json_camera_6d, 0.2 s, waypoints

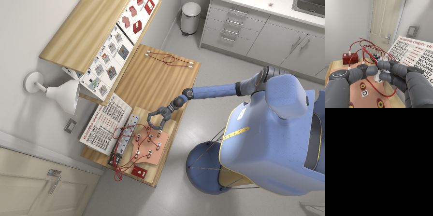R -90 124 1494, -78 62 -4, -62 -76 19, 0, tips 0 -13 158, 15 5 159, -15 11 161. Base. Camera 2438, 0 -38 -93
{"arm": {"position": [-0.090, 0.124, 1.494], "rotation": [-0.086, -0.172, -0.981, -0.620, -0.762, 0.187], "gripper": 0.000, "thumb": [0.000, -0.013, 0.158], "index": [0.015, 0.005, 0.159], "middle": [-0.015, 0.011, 0.161]}, "base": [0.000, 0.000, 0.000]}

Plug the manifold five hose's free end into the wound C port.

{"arm": {"position": [-0.104, 0.120, 1.548], "rotation": [-0.089, -0.201, -0.976, -0.636, -0.742, 0.211], "gripper": 0.000, "thumb": [0.000, -0.004, 0.153], "index": [0.015, -0.001, 0.155], "middle": [-0.015, 0.000, 0.155]}, "base": [0.000, 0.000, 0.000]}
